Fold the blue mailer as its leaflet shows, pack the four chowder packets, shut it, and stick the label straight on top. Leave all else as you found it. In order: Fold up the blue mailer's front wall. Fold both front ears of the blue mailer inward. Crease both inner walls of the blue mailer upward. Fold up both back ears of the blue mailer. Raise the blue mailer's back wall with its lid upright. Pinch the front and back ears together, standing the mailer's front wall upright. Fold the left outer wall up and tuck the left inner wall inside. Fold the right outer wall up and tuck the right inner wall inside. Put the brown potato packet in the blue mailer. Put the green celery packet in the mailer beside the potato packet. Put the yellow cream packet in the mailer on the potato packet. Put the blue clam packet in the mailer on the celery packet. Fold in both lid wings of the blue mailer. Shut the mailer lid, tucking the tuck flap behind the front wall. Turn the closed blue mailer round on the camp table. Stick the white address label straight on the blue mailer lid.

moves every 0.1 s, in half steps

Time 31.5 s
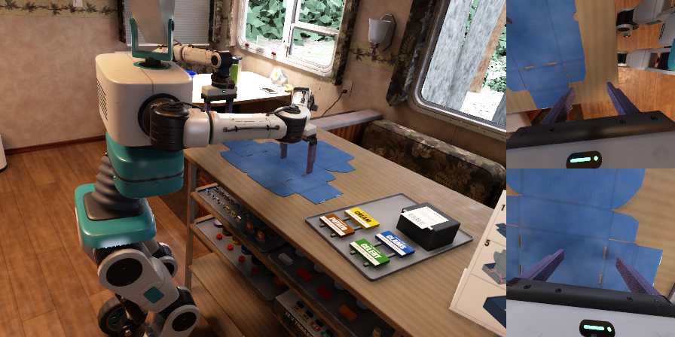C527 R557651558511599508561500421128e532584479 L481634578499600500421500439069e428573630

R500544500e500516498 L549540421498500498460
R500534500e500510498 L549540421498500498460
R502534498e498514500 L549540421500498500471
R502536498 L551540425
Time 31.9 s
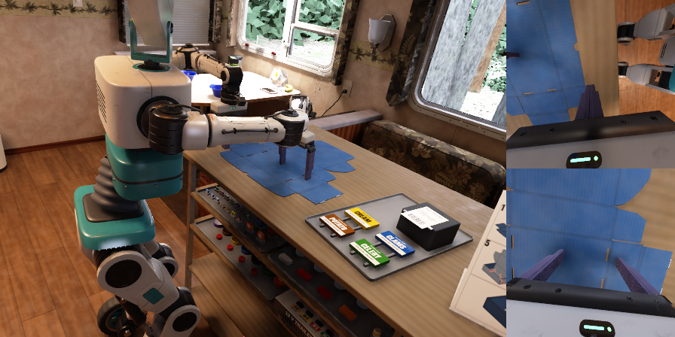C527 R557656558511599509561500421127e532586479 L491642561500600501421500438000e448575621

L546540433
L536532450
L526520467498500498500
L516510484
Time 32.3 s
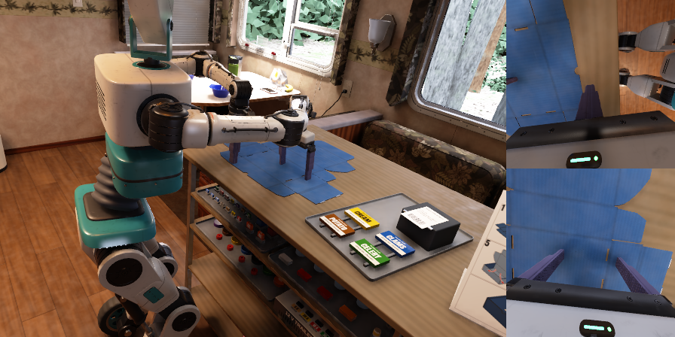C527 R557656558511599509561500421127e532586480 L499649549500600501421500438000e460578612

R502536498500500500500
L504502502
hold
hold
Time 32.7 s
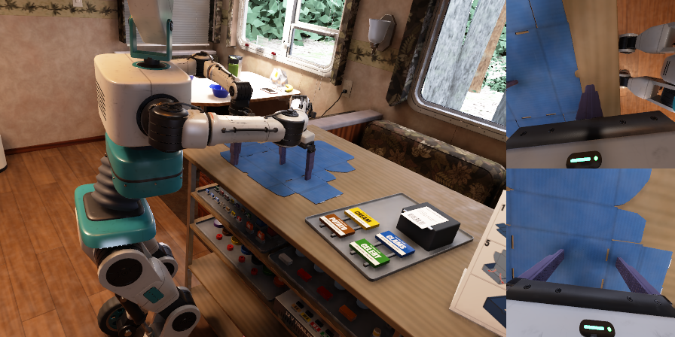C527 R557656558511599509561500421127e532586479 L499649548500600500421500438000e460579612

hold
L506502503
L508502505
hold
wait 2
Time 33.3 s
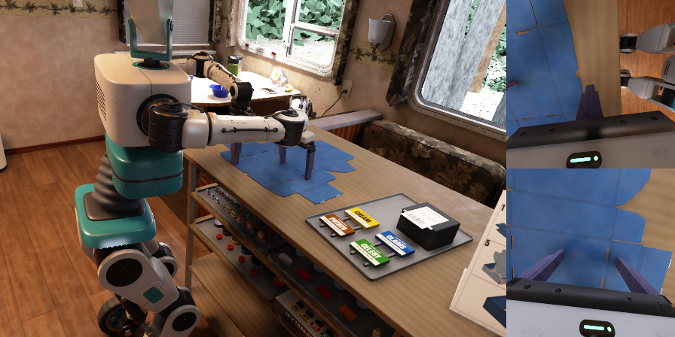C527 R557656558511599509561500421127e532586479 L500649548500600500421500438000e460579612

L506518505
L509534507
L511538507
L511534507
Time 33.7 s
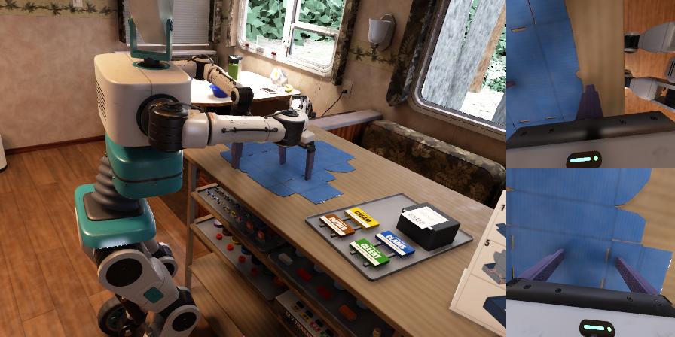C527 R557656558511599509561500421127e532586479 L501654549500600500421500438000e460582612

L513522510
L517510512
L517504512
L515500512
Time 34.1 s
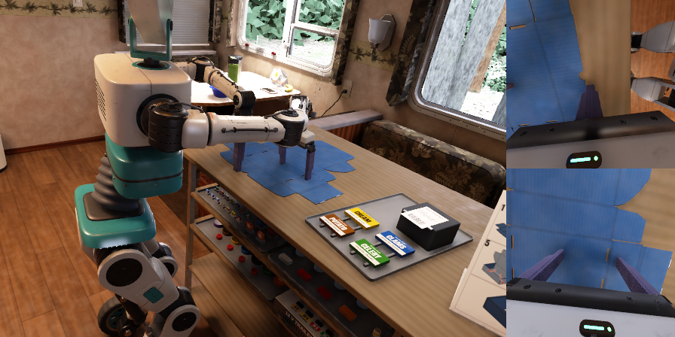C527 R557656558512599509561500421127e532586479 L503657550500600500421499438000e460583612

L519486514
L519468512
L523458513
L526456515
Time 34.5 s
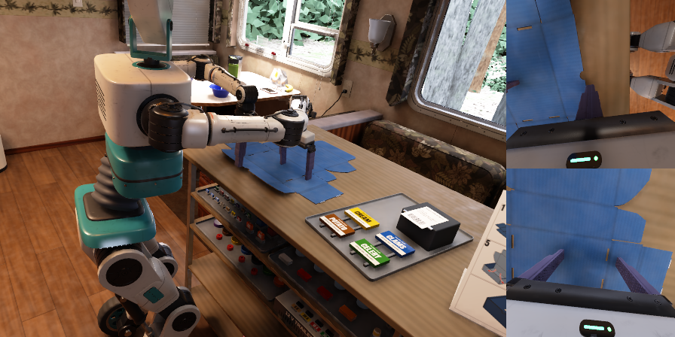C527 R557656558512599509561500421127e532586479 L504652552498600499421498438000e460581612

L532456520
L532460522e498472502
L514470518
L486486515
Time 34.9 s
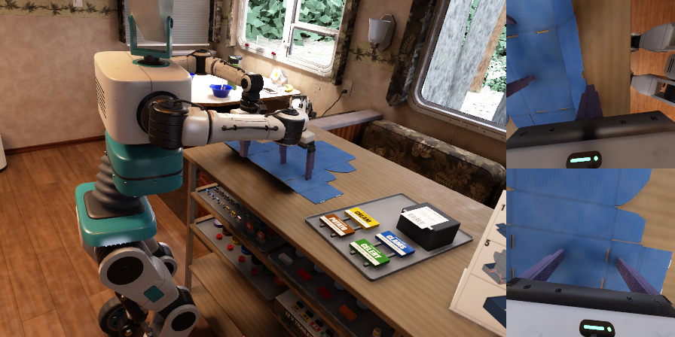C527 R557656558512599509561500420127e532585479 L507643555499600500421499438000e459576613

L454516513
L442538516
L446556518
L459558522
